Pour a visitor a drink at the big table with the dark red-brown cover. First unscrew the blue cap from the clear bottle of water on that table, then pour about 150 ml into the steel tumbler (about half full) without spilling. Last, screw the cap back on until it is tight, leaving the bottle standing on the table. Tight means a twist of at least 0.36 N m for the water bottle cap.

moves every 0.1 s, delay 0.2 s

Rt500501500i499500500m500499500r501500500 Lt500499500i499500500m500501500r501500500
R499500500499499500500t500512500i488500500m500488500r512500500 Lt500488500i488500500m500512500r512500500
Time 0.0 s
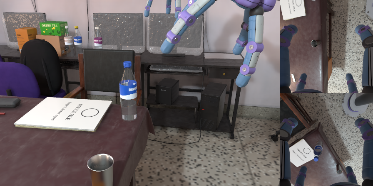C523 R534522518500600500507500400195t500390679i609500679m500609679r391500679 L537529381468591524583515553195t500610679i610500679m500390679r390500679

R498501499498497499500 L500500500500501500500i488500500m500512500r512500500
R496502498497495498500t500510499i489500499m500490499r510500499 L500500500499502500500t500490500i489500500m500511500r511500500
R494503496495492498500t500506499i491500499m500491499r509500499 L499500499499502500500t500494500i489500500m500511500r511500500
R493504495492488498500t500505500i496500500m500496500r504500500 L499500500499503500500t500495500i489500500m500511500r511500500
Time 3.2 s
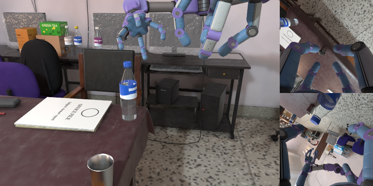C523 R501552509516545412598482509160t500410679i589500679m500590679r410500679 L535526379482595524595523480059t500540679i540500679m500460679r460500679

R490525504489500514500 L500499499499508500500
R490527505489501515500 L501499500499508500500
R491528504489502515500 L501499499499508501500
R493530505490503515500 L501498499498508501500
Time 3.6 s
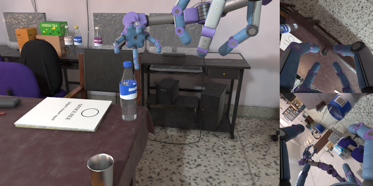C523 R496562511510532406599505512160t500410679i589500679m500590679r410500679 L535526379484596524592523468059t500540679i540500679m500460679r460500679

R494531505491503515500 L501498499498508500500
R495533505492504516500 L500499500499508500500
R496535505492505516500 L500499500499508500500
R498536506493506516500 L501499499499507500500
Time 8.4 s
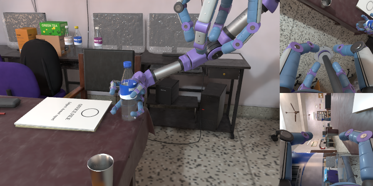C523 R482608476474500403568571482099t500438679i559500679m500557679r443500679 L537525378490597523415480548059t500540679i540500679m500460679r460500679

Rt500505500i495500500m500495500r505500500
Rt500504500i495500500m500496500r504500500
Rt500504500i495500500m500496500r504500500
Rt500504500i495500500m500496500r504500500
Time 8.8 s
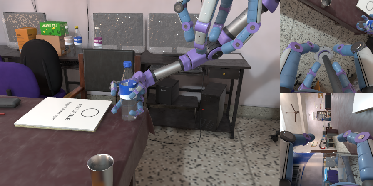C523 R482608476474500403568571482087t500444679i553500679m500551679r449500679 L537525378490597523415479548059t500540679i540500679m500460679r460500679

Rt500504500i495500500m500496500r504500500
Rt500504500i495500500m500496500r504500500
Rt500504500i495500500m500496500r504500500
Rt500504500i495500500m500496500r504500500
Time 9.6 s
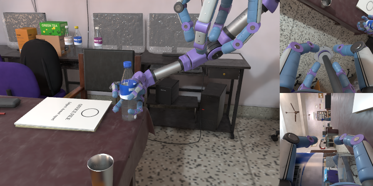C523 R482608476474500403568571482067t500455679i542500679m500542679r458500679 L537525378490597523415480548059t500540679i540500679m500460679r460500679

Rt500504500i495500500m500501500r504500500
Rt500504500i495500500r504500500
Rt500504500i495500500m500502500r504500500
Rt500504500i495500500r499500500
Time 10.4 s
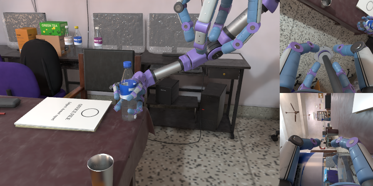C523 R482608476474500403568571482056t500465678i530500679m500541679r463500679 L537525378490597523415480548059t500540679i540500679m500460679r460500679

Rt500504500
Rt500504500
Rt500504500
Rt500504498i491500496m500492497r508500497
Rt500512493i477500489m500478491r523500490
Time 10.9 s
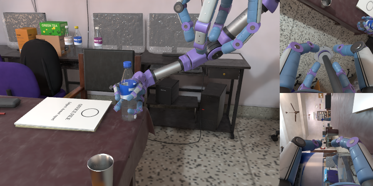C523 R482608476474500403568571482050t500471679i532500679m500541679r462500679 L537525378490597523415480548059t500540679i540500679m500460679r460500679

Rt500521487i466500480m500466483r534500481
Rt500519488m500472485r529500484
Rt500512493i484501491m501484492r515498492
Ri490501496m502493498r505497500
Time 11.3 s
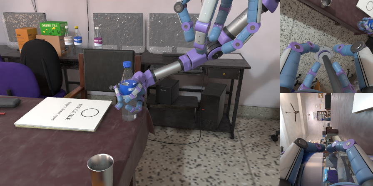C523 R482609476474500403568571482013t500486670i511499668m499519669r485502667 L536525378490597523415480548059t500540679i540500679m500460679r460500679

Rr503496501
Ri489500494m503493498r504496499
Rr507496497
R500499499
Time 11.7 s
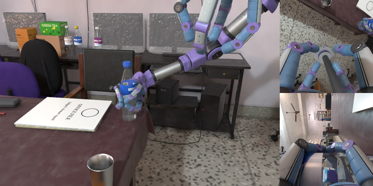C523 R482609476474500403568571482010t500487669i510499668m498517668r486501668 L536525378490597523415480548059t500540679i540500679m500460679r460500679

R502497496
R505495491
R509490484
R513486476502500500500i490500495m504492496r507495496
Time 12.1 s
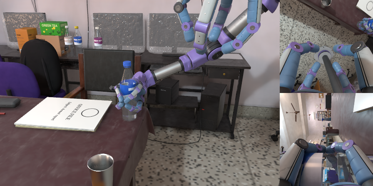C523 R482608475474500403568571482011t500487669i510499667m498517669r486501668 L536525378490597523415480548059t500540679i540500679m500460679r460500679

R519482468
R522480463503499500500 L500500500
R524480460503498501500t500509495m504493497r506495497
R524480459503498501500
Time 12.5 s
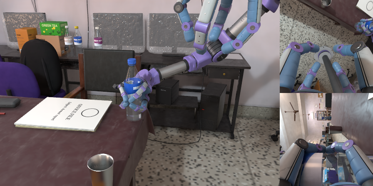C523 R489602463475502403568571483010t500487669i510499668m499517668r487500668 L536525378490597523415480548059t500540679i540500679m500460679r460500679

R524482458503499501500
R523483458504499501500
R522485457504498501500
R522486456504498501500t500510494i490499495m505493497r505494498
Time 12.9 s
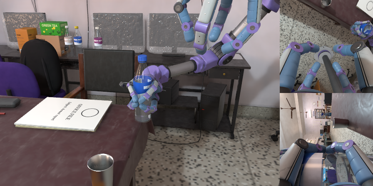C523 R499594446476505403567573487010t500487669i510499668m499517668r487500668 L536525378490597523415480548059t500540679i540500679m500460679r460500679

R521487456504499501500
R521487456504499502500
R520488455504498502500
R519489454504498501500
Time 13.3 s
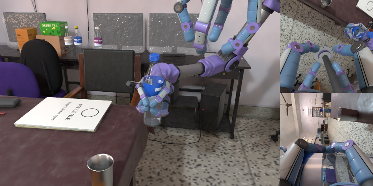C523 R508589427477509403566575492010t500487669i510499668m500517668r486500668 L536525378490597523415480548059t500540679i540500679m500460679r460500679

R518489454504499501500
R518489454504499501500t500511493i490499495m504494498r506493497
R518490454504499501500
R517489454504499501500
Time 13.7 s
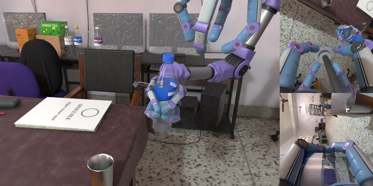C523 R516585407479513403564577496010t500487669i510499668m500517668r486499668 L536525378490597523415480548059t500540679i540500679m500460679r460500679

R517488455504499501500
R516488456504499501500
R514489460504499501500
R512490466504499500500
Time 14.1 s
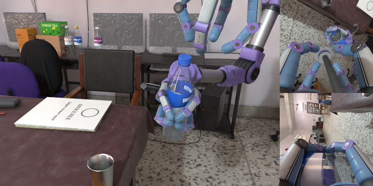C523 R523580388480517404563578500010t500487669i510499668m500517669r486499668 L536525378490597523415480548059t500540679i540500679m500460679r460500679

R508492476503499500500
R506495485
R503497493t500511493i490498496m505493497r505493498
hold
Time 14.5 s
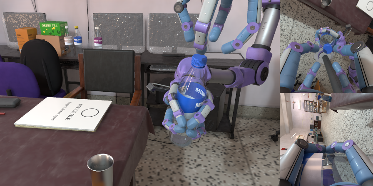C523 R528577375481520404562578504010t500487669i510499668m500517669r486499668 L536525378490597523415480548059t500540679i540500679m500460679r460500679

hold
hold
L499504500t500495500i495500500m500505500r505500500
Rt500512492i489498494m505494497r506493497 L498508500501500499500
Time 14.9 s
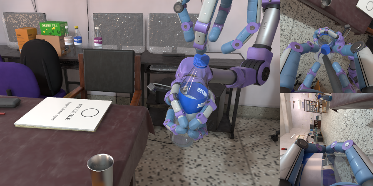C523 R528576374481520404562578504010t500487669i511499668m500517669r486499669 L536525378490597523415480548059t500540679i540500679m500460679r460500679

L496512501501500498500t500494500i495500500m500505500r505500500
L496514501501501498500t500497499i496500499m500504499r504500499
L497516503t500490496i486500494m500514494r514500494
L497515503t500496498i495500498m500505498r505500498
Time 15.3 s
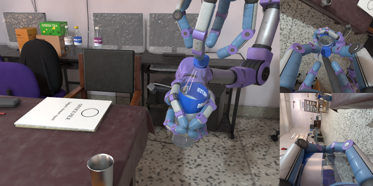C523 R528577374481520404562578504010t500487669i510499668m500517668r486499669 L535528379492597524415481548048t500533679i535500679m500465679r465500679

Ri490497495r506492497 L498511503t500493497i490500496m500510496r510500496
L499507502t500505503i506500504m500494504r494500504
R500500500502500500500 L500503501
Li508500503r492500503
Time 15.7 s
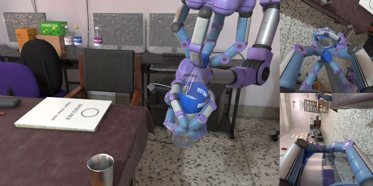C523 R528577374481520404562578504010t500487669i510498668m500517668r486498669 L535534380492597524415481549031t500526676i525500675m500475675r475500675

R500499500 Li503500501m500497501r497500501
Lt500493500i494500500m500506500r506500500
Lt500487500i488500500m500513500r512500500
Lt500487500i487500500m500513500r513500500
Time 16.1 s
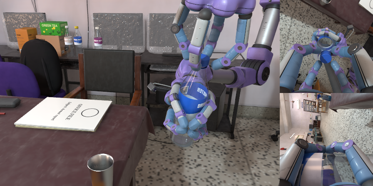C523 R528577374481521404562578505010t500487669i510498668m500517668r486498669 L535534380492597524415481549044t500532679i533500679m500468679r467500679

Lt500497498i496500498m500504498r504500498
Lt500490492i483500489m500517489r514500491
Rt500513491i490496495m506495498r505492497 L500501500t500484488i475500483m500525483r521500485
Lt500483490i475500485r521500487
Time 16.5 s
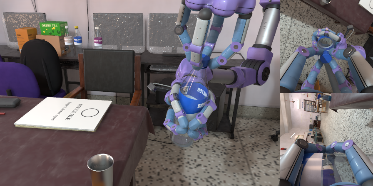C523 R528577374481521404562578505010t500487669i510498668m500517668r486498669 L535534380492597524415481549028t500523680i526500680m500476680r477500679

hold
Li476501486m501523486r520499488
hold
hold
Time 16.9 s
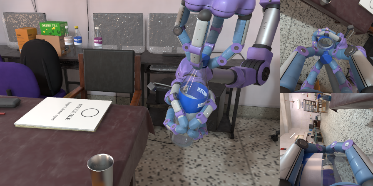C523 R528576374481521404562578505010t500487668i510498668m500517669r486498668 L534535380492597524415481549026t500522678i524500678m500477678r479501677

hold
hold
L500498500
hold
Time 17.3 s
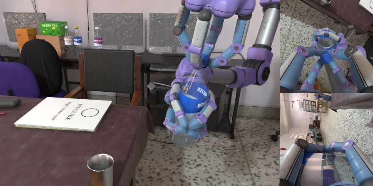C523 R528576374481521404562578505010t500487668i510498668m500517669r486498668 L534535380492597524415481549026t500522678i524500678m500477678r479501677

hold
hold
Li475502485m501524485
hold
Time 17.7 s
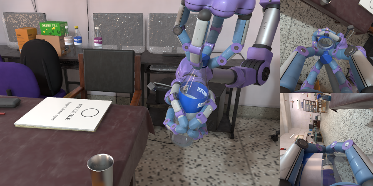C523 R528576374481521404562578505010t500487668i510498668m500517669r486498668 L534535380492597524415481549026t500522678i524500678m500477678r479501677

hold
Ri491496496r505491498
hold
hold
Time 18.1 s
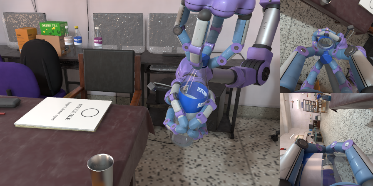C523 R528576374481521404562578505010t500487668i510498668m500517669r486498668 L534535380492597524415481549026t500522678i524500678m500477678r479501677

Lt500482490i473502484m501525484r521498487
R500500500 Lt500480488i470502481m501529482r525498485
Lt500477486i467502478m501532478r528499482
Lt500478487i468502479m501531480r526499483
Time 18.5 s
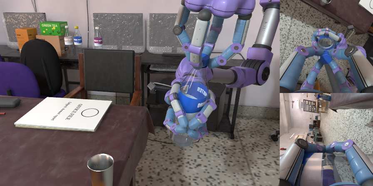C523 R528576374481521404562578505010t500487669i511498668m500517669r485497669 L534535380492597524415481549025t500522678i524500678m500477678r479500677

Lt500478486i467502478m501532478r527499482
Lt500479487i468502479m501530480r526498483
Lt500482490i473503484m501525484r520498488
Rt500513492i491495495m505496498r506492496 Lt500479487i468503479m501530480r525498484
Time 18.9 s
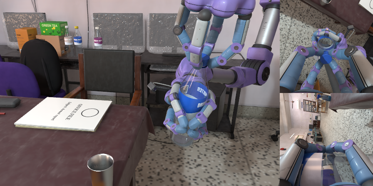C523 R528576374481521404562578505010t500487669i510497668m500517668r486497668 L534535380492597524415481549025t500522677i524500678m500477678r479501677

Lt500476485i465503476m501533477r529499481
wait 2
L500499500501494499500
L500499500502488497500
L500499499502481495500
L500498499502475493500t500481489i471501482m498527483r521500488
L501498500502472493500i471499482r520502488
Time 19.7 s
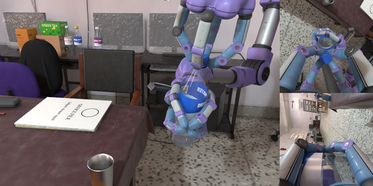C523 R528576374481522404562578505010t500487669i510497668m500517668r486497668 L534535380492597525409483538025t500522677i524502678m503477677r480499676

L501498500502473493500t501479487i466496478m494530480r521505487
Rt500514490i491495496r505491497 L500499499502477494500t501476485i463493475m491533477r524507484
L500499499502481495500t501476485i464490476r524510485
L501499499501488497500t501477485i465488476m487533477r524513484
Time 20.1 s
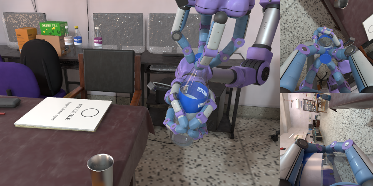C523 R528576374481522404562578506010t500487669i510497668m500517668r486497668 L534535380492597525400492501024t500522677i524508677m508478677r482494676

Lt501477486i465485476m485532478r523515485
R499500501499501500500 Lt501477486i465484476m484532478r522517485
Lt502477486i465483476m483533478r522519485
Lt502477485i465482475m482533477r523520484
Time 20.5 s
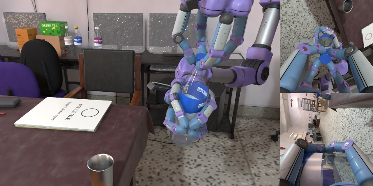C523 R528576374482522404562578507010t500487669i511497669m500517668r485497668 L534535380492597525401495488024t500522677i524509677m510478677r482492675

L501498499500494498500t502477485i465480475m481533477r523521484
L501499499501485496500t502477485i465480475r523521484
L500499500502483495500t502477485i465480475m482533477r524522483
Lt502477485i465480475
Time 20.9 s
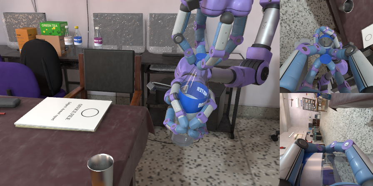C523 R528576374483522404562578507010t500487669i511497669m500517668r485497669 L534535380492597524402496483024t500522677i524507677m507478677r481494676

Rt500512492 L500498501500496499500t502476485i469490478m497533478r531510480
L500498502t502478486i480506487m512532479r531492482
R500503498 Lt501479487i486513491m519531480r530486482
L500500500500500500500i485515491m520531480r530484482
